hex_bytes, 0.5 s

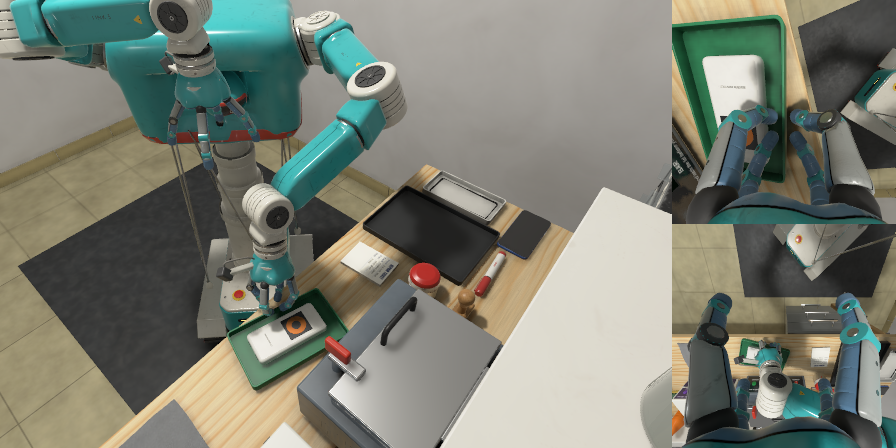R -215 416 620, 0 100 0, 100 0 8, 126, tips 0 -73 123, 72 0 123, 0 72 123, -72 0 123. L -119 685 454, -3 97 -24, -97 3 24, 23, tips 0 18 123, 19 0 123, 0 -18 123, -18 0 123. Camera 715, 0 71 70, 100 0 0

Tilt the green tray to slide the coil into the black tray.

8008008008008008000008008008008008008008008008008008008007EA7F7891800800800D1C800800800800800800800800800800800800
